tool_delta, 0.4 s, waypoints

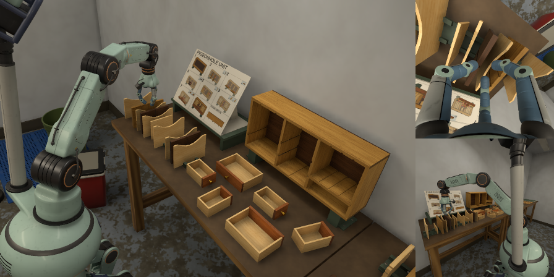R -239 770 1406, -1 100 0, -59 0 81, 29, tips 0 -22 147, 19 11 147, -19 11 147. Base. Camera 943, 3 57 82, 100 -6 0

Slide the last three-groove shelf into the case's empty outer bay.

R501500500500500500501t500500500i500500500m499499500 B508552500
